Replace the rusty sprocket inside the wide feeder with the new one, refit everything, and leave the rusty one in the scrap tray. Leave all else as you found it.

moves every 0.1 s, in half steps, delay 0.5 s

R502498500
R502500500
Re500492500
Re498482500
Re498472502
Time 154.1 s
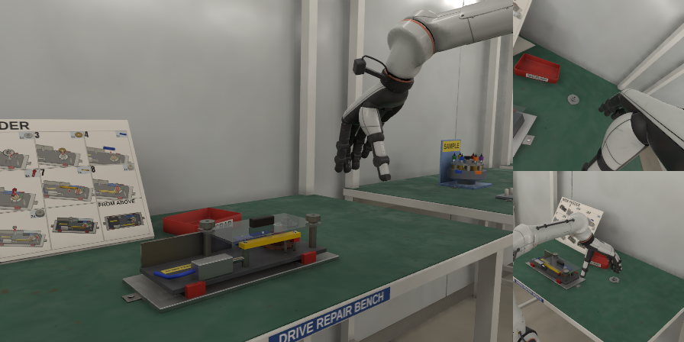C507 R559522481501600500466500594136t521485675i530648677m506649678r482650673l460647646e654453385

R502502500e498468502
Re498464502
Re496462502
Re496462504
Re496464504
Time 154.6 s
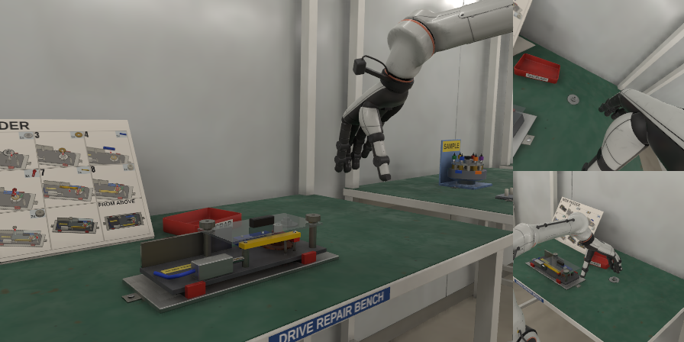C507 R559522481501600500466500594136t521485675i530648677m506649678r482650673l460647646e654450385

R502498500e496468502
Re498474502
hold
R502498500e500492500
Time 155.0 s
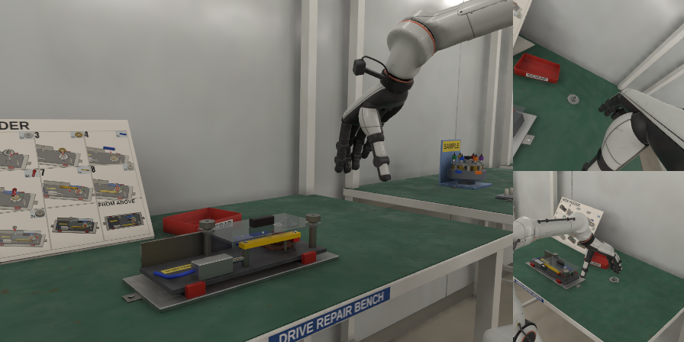C507 R559523481501600500466500594136t521484675i530648677m506649678r482650673l460647646e653441386

hold
hold
hold
hold
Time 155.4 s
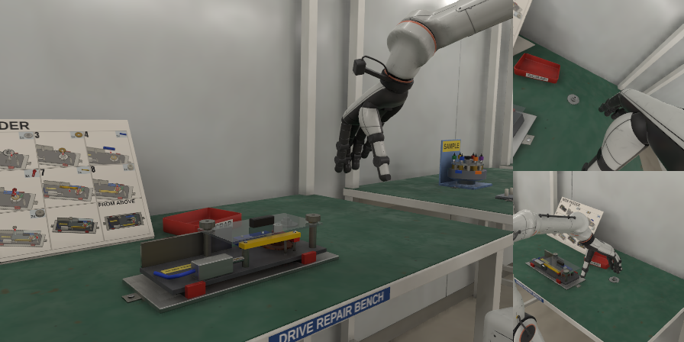C507 R559523481501600500466500594136t521484675i530648677m506649678r482650673l460647646e652436387

hold
Ri501500500r500497501
Ri502500500m501500500r500465500l501486506
Ri503500500m502500500r501423476l505444506
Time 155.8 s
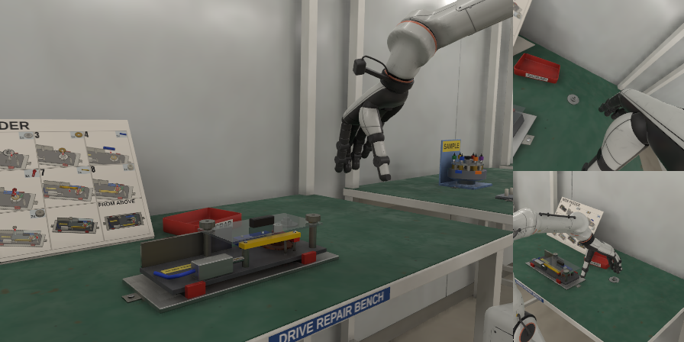C507 R559522481501600500466500594136t521484675i530648677m506649678r482650673l460647646e652435387

Rm503500500r503417439l510413476
Rr504448424l508428440
Rr502484448l504465438
Ri501500500l501497463
Rr500501496l501501491
R500500498t500503501i500494501m500497500r500500498l501501495
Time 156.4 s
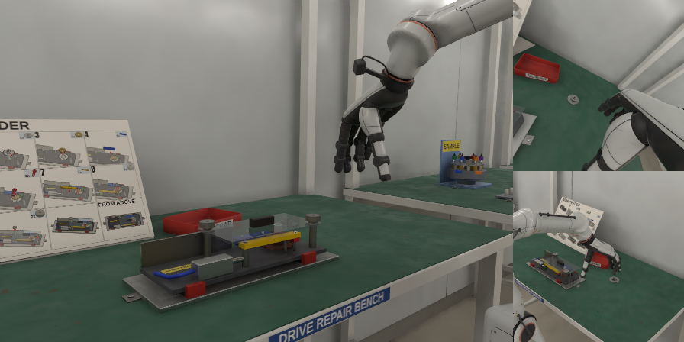C507 R559522481501600500466500594136t521484675i532648677m507649678r482589662l463609655e652435387

R494498490500498500500t500509501i500488501m500491500
R483498479500494500500t500511501i500486500m500488500
R469498461500490500500t500511500i500489500m500488500
R454500445500486500500t500511500i500489500m500488500
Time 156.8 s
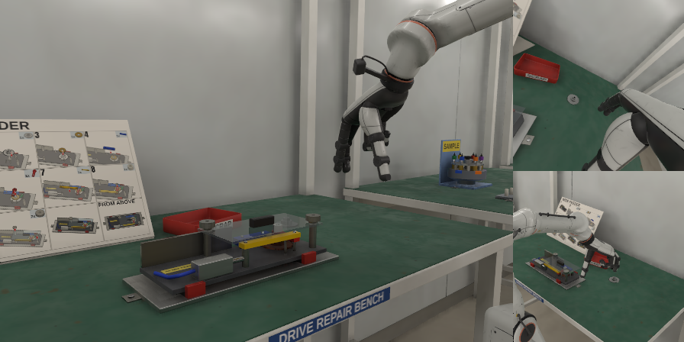C507 R559522481501600500466500594136t521484675i533648677m509649678r485557596l469555588e652435387

R444500434500482502500t500513500i500487500m500488500
R440500426498480502500t500514500i500488500m500488500
R437498424498480502500t500512500i500488500m500488500
R438500426498480502500t500511500i500488500m500488500
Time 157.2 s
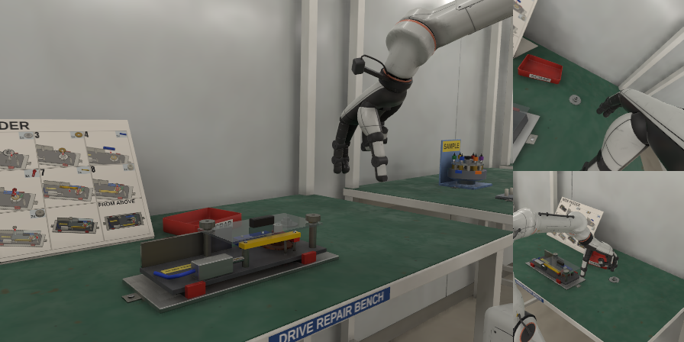C507 R556522478501600501463500593121t521494677i533634678m509639678r486557594l470555585e653435387

R438506428496482502500t500510500i500488500m500488500
R442518432496482502500t500510500i500488500m500488500
R458538449498486502500t500510500i500488500m500488500
R475552467498490502500t500509500i500488500m500488500
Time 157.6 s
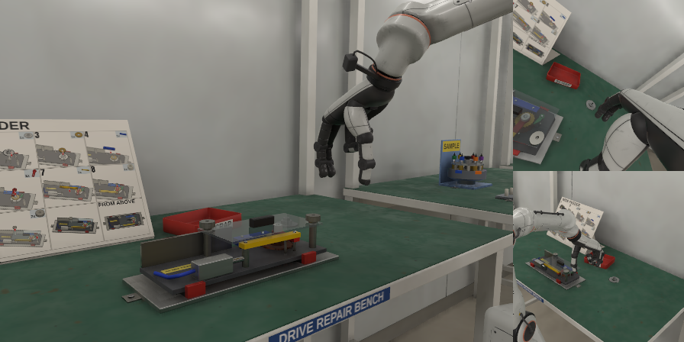C507 R543522463501600501451499587090t521510677i533619678m509624678r486557594l470555585e653435390

R487548484t500510500i500495500m500488500
R498530496t500510500i500496500m500495500
R502512500t500505500i500499500m500499500
Rt501509498i500493499m500495498r500500498l501501498
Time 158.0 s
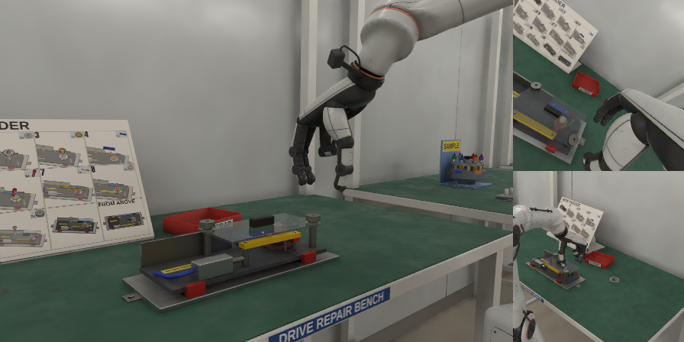C507 R529525448500600501440499580063t522523677i533604678m509608678r486557594l470555585e648435393

Rt500501500i500499500m500497500r501500500l501500500
Rt500504499i500498499m500498499r501500500
Rt501514497i499494498m500494498r500501498l500500498
Rt499500500i500502500m500500501r499500500l500501500
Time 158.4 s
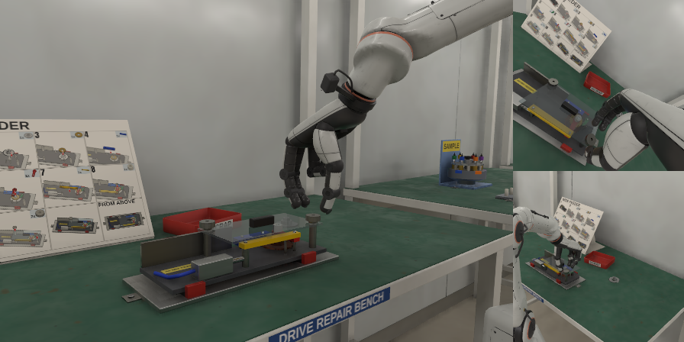C507 R527534445500600501437500578040t522534677i533595678m509597678r486557594l470555585e645435394

R504498500t500502500i500499500m500498500r499500500l500500499
R504498502t499492503i501505502m500504502r500500502l500500502
Rr500500501
Rt500497501
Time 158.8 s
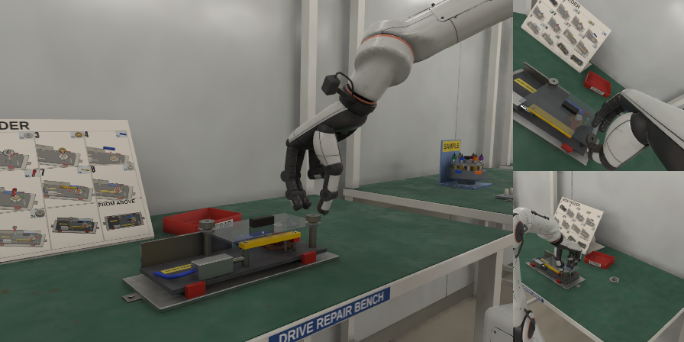C507 R527534444500600500437500578033t522539676i533592677m509594677r487557593l470555585e645435394

Ri500501500
hold
R506500502
R510506506
